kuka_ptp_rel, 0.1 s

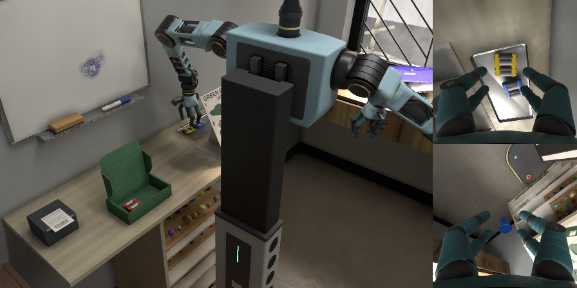R joints 36 50 -55 112 -115 83 94, 411 -165 1052, 0 21 -98, -72 68 15, 45, tips 19 -31 131, 19 31 131, -19 30 131, -19 -31 131. L joints 22 89 -80 82 -78 33 60, 247 580 920, 0 0 -100, 27 96 0, 57, tips 18 37 131, 19 -36 131, -19 -36 131, -19 37 131. Torso joints 931. Base. Camera -970 -547 1865, 65 52 -55, 62 -78 0

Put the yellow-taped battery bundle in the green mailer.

R: GRIP(45.2)
L: PTP_REL {A1 -0.03, A2 -0.12, A3 -0.03, A4 -0.17, A5 0.08, A6 -0.05, A7 -0.11}
L: GRIP(57.3)
